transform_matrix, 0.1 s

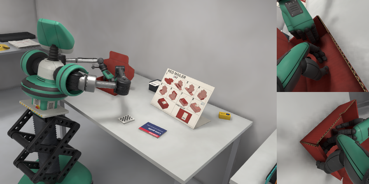R 591 -111 32, 43 -24 -87, -8 95 -30, 26, tips 16 26 124, 23 68 125, 7 65 123, -10 41 60, -22 40 55. L 586 22 16, -2 0 -100, 0 100 0, 15, tips 16 -33 123, 23 -63 124, 6 -63 124, -10 -40 65, -22 -39 59. Base. Camera -775 -1327 858, 73 55 -42, 62 -78 6
right matrix: -0.900 -0.077 0.430 0.591 -0.195 0.952 -0.237 -0.111 -0.391 -0.297 -0.871 0.032; gripper: 0.026; thumb: 0.016 0.026 0.124; index: 0.023 0.068 0.125; middle: 0.007 0.065 0.123; ring: -0.010 0.041 0.060; little: -0.022 0.040 0.055
left matrix: -1.000 0.000 -0.015 0.586 0.000 1.000 0.000 0.022 0.015 0.000 -1.000 0.016; gripper: 0.015; thumb: 0.016 -0.033 0.123; index: 0.023 -0.063 0.124; middle: 0.006 -0.063 0.124; ring: -0.010 -0.040 0.065; little: -0.022 -0.039 0.059
base: 0.000 0.000 0.000

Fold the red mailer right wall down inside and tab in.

right matrix: -0.900 -0.082 0.429 0.593 -0.202 0.949 -0.244 -0.112 -0.387 -0.306 -0.870 0.026; gripper: 0.012; thumb: 0.016 0.029 0.123; index: 0.023 0.066 0.125; middle: 0.007 0.067 0.124; ring: -0.010 0.041 0.058; little: -0.022 0.041 0.053
left matrix: -1.000 0.002 -0.027 0.585 0.002 1.000 0.003 0.023 0.027 0.003 -1.000 -0.001; gripper: 0.025; thumb: 0.015 -0.028 0.124; index: 0.024 -0.066 0.125; middle: 0.006 -0.066 0.125; little: -0.021 -0.039 0.059
